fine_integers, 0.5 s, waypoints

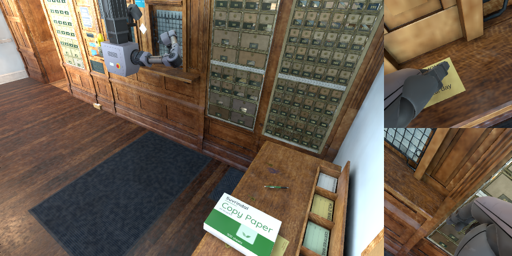R 321 -315 304, 0 0 -100, 100 0 0, 96, tips 15 -12 123, 26 105 124, 5 106 125, -16 106 122, -40 102 103. L 617 559 28, -20 -26 -94, -97 -7 23, 28, tips 55 -104 75, 30 -140 101, 5 -154 102, -20 -144 98, -44 -120 88. Base. Camera -1212 -1579 849, 69 47 -55, 57 -82 1
32129,-31474,30445,22217,22210,2,9600,1500,-1202,12307,2592,10540,12445,500,10632,12533,-1610,10616,12175,-3972,10201,10319,61691,55863,2770,20830,-18805,367,2807,5503,-10365,7476,2986,-13992,10122,500,-15351,10179,-2008,-14447,9766,-4376,-11988,8830,0,0,0

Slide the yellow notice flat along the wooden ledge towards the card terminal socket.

32133,-31469,30449,22217,22211,4,9600,1499,-1201,12307,2591,10539,12445,500,10631,12533,-1610,10615,12175,-3972,10200,10320,61685,55836,1414,20836,-18812,358,2843,5514,-10362,7473,3010,-14243,9755,500,-15268,10235,-2042,-14456,9752,-4391,-12121,8625,0,0,0
